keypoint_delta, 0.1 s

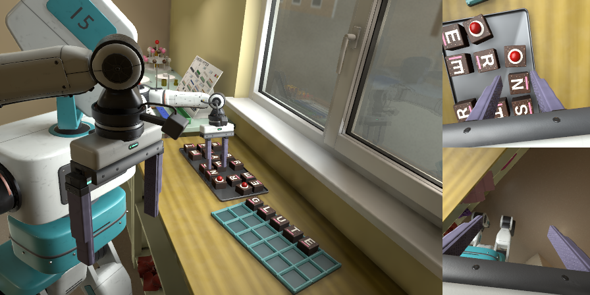R -118 356 435, 0 100 0, -49 0 -87, 128. L 48 649 1233, 8 98 -17, -90 0 -44, 56. Base. Camera 726, 4 42 91, 99 -10 0

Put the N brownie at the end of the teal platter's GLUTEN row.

R500500500 L491516514500499498501500496 B500500500
